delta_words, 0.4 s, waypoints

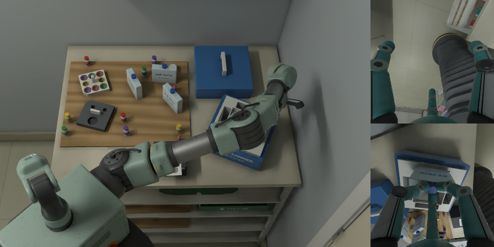R 338 1350 886, -1 100 0, -69 -1 -72, 13, tips 0 -14 146, 13 8 146, -12 7 146. L -625 1276 646, 0 100 0, 67 0 74, 142, tips 0 82 147, 71 -41 147, -71 -41 147. Base. Camera 2362, 3 84 54, 100 -4 0

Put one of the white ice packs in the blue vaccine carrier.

R down 47 close 2t500520488i473484480m527484479 L right 0 tipaway 0 B500500500
